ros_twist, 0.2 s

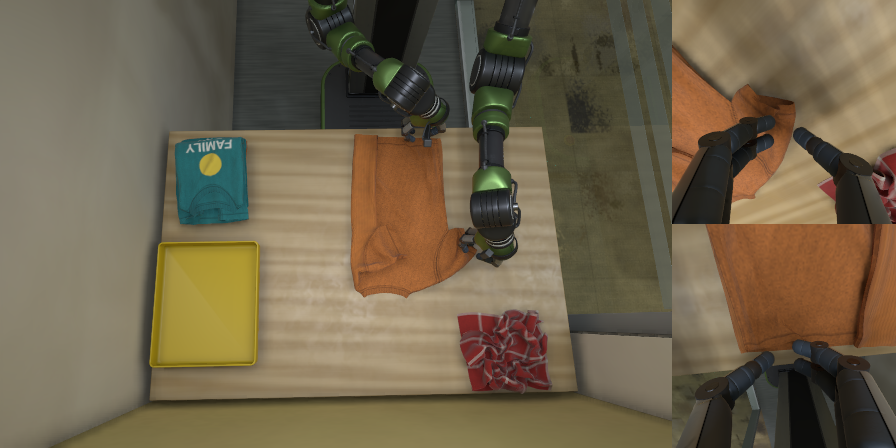R 386 31 66, -1 1 -100, -3 -100 -1, 20, tips 0 -19 146, 12 18 146, -12 18 147. L 694 153 56, 0 -7 -100, 68 73 -5, 20, tips 0 19 146, 12 -18 147, -12 -18 147. Base. Camera 859 -205 1093, -22 1 -97, 1 100 1

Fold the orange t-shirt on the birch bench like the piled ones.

right_twist: {linear: {x: -0.003, y: 0.018, z: -0.004}, angular: {x: 0.00, y: 0.00, z: 0.00}}
right_gripper: {position: 0.020}
right_thumb: {thumb_x: 0.000, thumb_y: 0.000, thumb_z: 0.000}
right_index: {index_x: 0.000, index_y: 0.000, index_z: 0.000}
right_middle: {middle_x: 0.000, middle_y: 0.000, middle_z: 0.000}
left_twist: {linear: {x: 0.005, y: 0.016, z: -0.014}, angular: {x: 0.00, y: 0.02, z: 0.09}}
left_gripper: {position: 0.020}
left_thumb: {thumb_x: 0.000, thumb_y: 0.000, thumb_z: 0.000}
left_index: {index_x: 0.000, index_y: 0.000, index_z: 0.000}
left_middle: {middle_x: 0.000, middle_y: 0.000, middle_z: 0.000}
cmd_vel: {linear: {x: 0.000, y: 0.000}, angular: {z: 0.00}}
